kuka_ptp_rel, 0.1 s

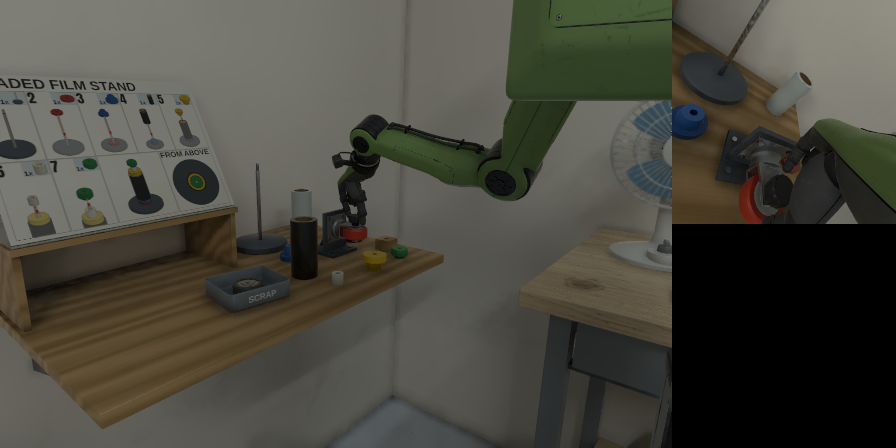R joints 16 28 88 -79 31, 536 -427 1003, -10 -14 -98, 81 -59 0, 35, tips 15 12 124, 15 81 125, 7 43 74, -10 40 66. Torso joints 885. Base. Camera 36 536 1257, 48 -84 -25, -87 -50 0

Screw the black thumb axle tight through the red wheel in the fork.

PTP_REL {A1 -0.26, A2 -0.03, A3 0.40, A4 0.44, A5 -2.05}
GRIP(34.6)
